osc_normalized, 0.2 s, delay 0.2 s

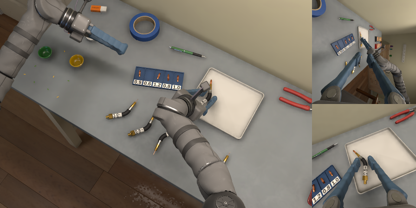R 753 -60 28, 71 -17 -69, -24 -97 -1, 26. L 685 224 188, 20 -86 -47, -20 -50 84, 20. Camera 233 -225 1177, 32 24 -92, 53 -85 -3

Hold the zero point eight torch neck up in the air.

[-0.034, 0.007, 0.113, 0.000, 0.000, 0.000, 0.58, 0.000, 0.000, 0.000, 0.000, 0.000, 0.000, 0.68]
